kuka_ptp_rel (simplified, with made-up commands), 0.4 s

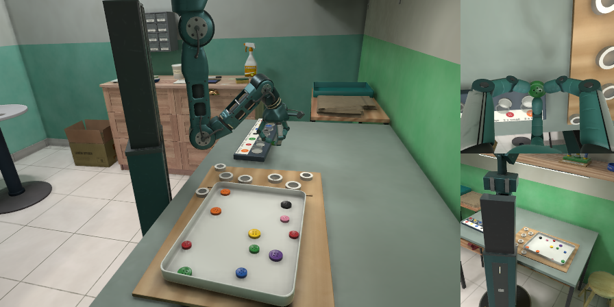R joints 3 -7 141 19 -98 158, 347 18 77, 0 -1 -100, -89 -45 1, 25, tips 0 -22 136, 18 10 136, -18 10 137. Torso joints 749. Base. Camera -19 -975 509, 17 90 -41, 98 -21 -4

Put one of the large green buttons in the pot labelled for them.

PTP_REL {A1 -21.00, A2 4.30, A3 -4.52, A4 -6.23, A5 2.23, A6 7.41}
GRIP(10.6)
